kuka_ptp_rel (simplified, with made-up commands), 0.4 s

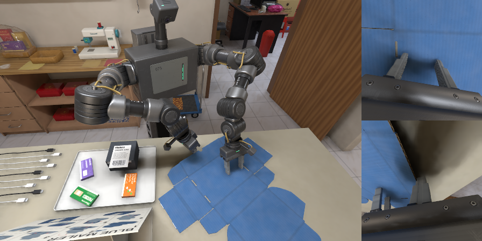R joints 109 25 -115 115 -45 3 83, 493 -70 879, 11 39 -91, -98 -11 -16, 0. L joints 108 -1 -124 78 -54 6 -14, 648 39 857, 33 -3 -94, -9 -100 0, 60. Torso joints 630. Base. Camera 905 -374 1544, -64 36 -68, 50 87 -1

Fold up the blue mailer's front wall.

R: PTP_REL {A1 1.44, A2 0.32, A3 0.65, A4 -0.26, A5 0.31, A6 -5.06, A7 -2.45}
L: PTP_REL {A1 -0.06, A2 -0.07, A3 -0.03, A4 -0.13, A5 0.01, A6 0.04, A7 -0.05}
